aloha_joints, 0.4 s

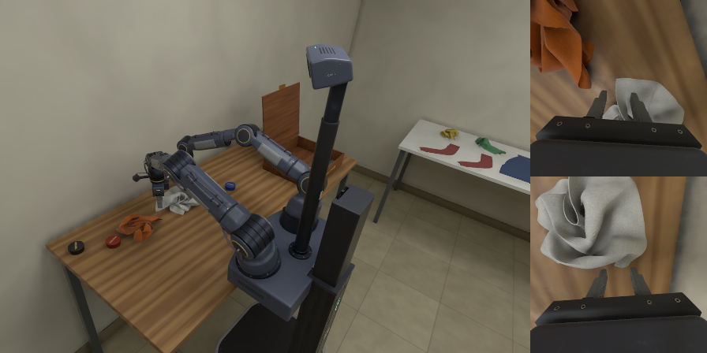R joints -11 74 -1 43 -22 63 -70, 675 -76 59, 9 0 -100, 100 0 9, 42. L joints -7 71 5 50 -27 65 -109, 645 104 55, 0 0 -100, 77 -64 0, 42. Torso joints 592. Base. Camera -333 825 1006, 43 -71 -55, -81 -58 11
[-0.114, 1.234, 0.088, 0.865, -0.473, 1.140, -1.903, 0.38, -0.201, 1.298, -0.023, 0.749, -0.384, 1.100, -1.213, 0.38, 0.592, 0.000, 0.000, 0.000]

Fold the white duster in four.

[-0.102, 1.278, 0.082, 0.856, -0.479, 1.104, -1.902, 0.38, -0.183, 1.392, -0.014, 0.630, -0.373, 1.155, -1.238, 0.38, 0.592, 0.000, 0.000, 0.000]
